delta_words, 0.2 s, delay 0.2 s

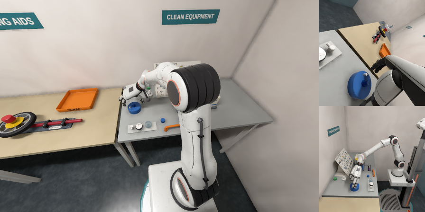R -203 603 590, -4 94 34, -99 1 -14, 123, tips 21 -6 177, 34 138 178, 9 139 178, -14 57 94, -30 55 85. Base. Camera 691, 0 74 68, 100 0 0

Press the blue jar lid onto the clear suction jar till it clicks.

R left 7 down 12 near 1 ccw 1 close 1i500500500m500500500r500500500l500500500 B500500500
